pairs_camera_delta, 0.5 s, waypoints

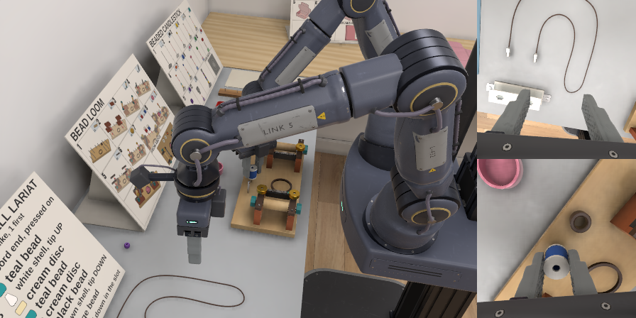R 37 31 1184, -4 78 62, 85 -29 43, 27. L -70 142 756, -5 78 62, 6 -62 78, 60. Base. Camera 813, 4 -79 -62

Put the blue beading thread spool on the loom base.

R: position x=-1 y=+14 z=+11 rotation rx=-0.2 ry=+0.0 rz=+0.2 grip=+15 | L: position x=-1 y=+0 z=+0 rotation rx=-0.1 ry=+0.1 rz=+0.3 | base forward=+0 left=+0 turn_left=+0.0
